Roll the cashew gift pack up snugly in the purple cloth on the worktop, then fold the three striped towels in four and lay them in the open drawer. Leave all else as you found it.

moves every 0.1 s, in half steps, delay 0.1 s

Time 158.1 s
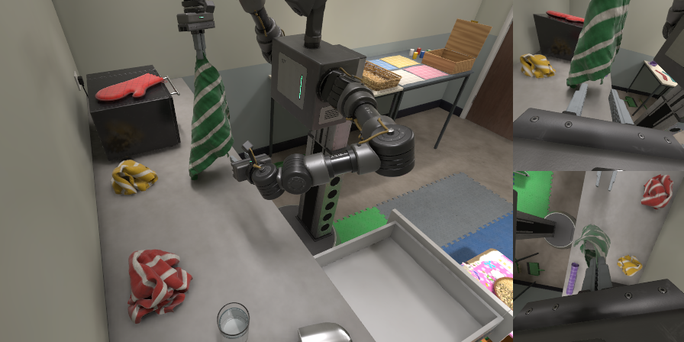C539 R462582501507598483438491422002e495537568 L491644454459526588591500542040e587604405

R497498504504540494500
R496498504504538494500e501498502
R497500504504538494500
R497500504504538494500e497498504
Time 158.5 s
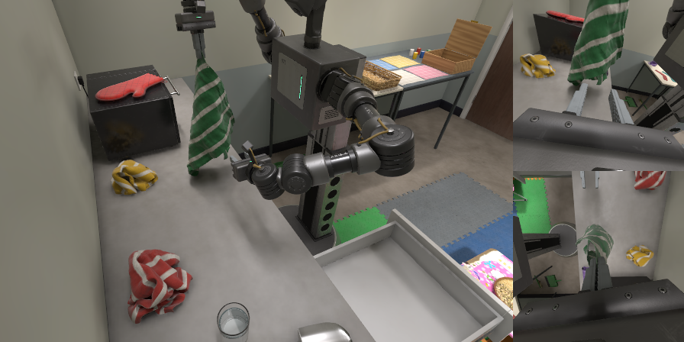C539 R461582502507598483419496442002e495537568 L491644454459526588591500542040e587604405

R497500504504540494500
R496498504504538494500
R497500504503538492500e499502498
R497500504504540494500e500500504
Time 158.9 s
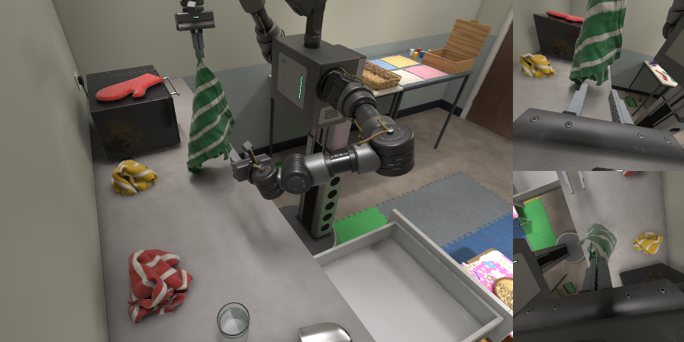C539 R460582502507598483406501466002e495537567 L491644454459526588591500542040e587604405

R497500504504538494500e500498504
R497498504504534494500e499498503
R497500504502528495500
R497500504503522496500
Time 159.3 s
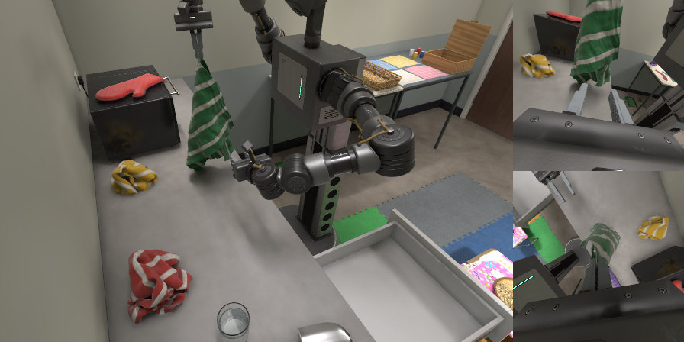C539 R460582503507598484401506490002e495537568 L491644454459526588591500542040e587604405

R498500501501516497500
hold
hold
hold
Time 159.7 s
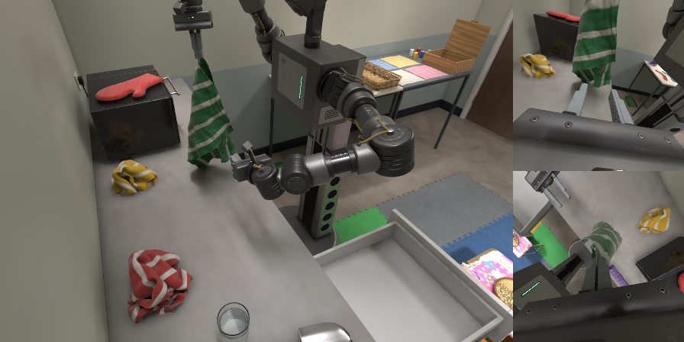C539 R459582503507598484400507499002e495537568 L491644454459526588591500542040e587604405

hold
hold
hold
hold
